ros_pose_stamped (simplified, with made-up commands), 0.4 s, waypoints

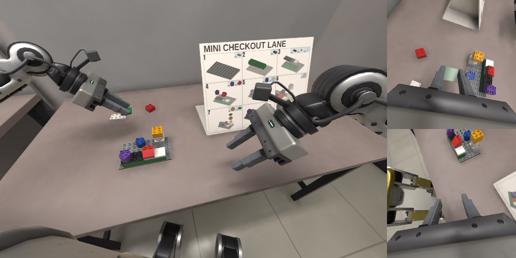R 307 -50 106, -12 58 -81, 98 20 0, 48. L 422 301 110, 31 -56 -77, -88 -48 0, 31. Base. Camera 119 15 372, 68 13 -72, 19 -98 0
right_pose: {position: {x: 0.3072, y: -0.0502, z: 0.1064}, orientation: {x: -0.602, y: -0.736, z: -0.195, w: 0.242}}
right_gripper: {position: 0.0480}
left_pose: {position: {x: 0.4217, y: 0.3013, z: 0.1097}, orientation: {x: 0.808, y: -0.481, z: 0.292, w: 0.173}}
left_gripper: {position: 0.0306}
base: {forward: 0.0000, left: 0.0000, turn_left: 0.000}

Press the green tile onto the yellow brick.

right_pose: {position: {x: 0.3072, y: -0.0502, z: 0.1065}, orientation: {x: -0.602, y: -0.736, z: -0.195, w: 0.242}}
left_pose: {position: {x: 0.3936, y: 0.2104, z: 0.1110}, orientation: {x: 0.792, y: -0.506, z: 0.289, w: 0.184}}
left_gripper: {position: 0.0207}
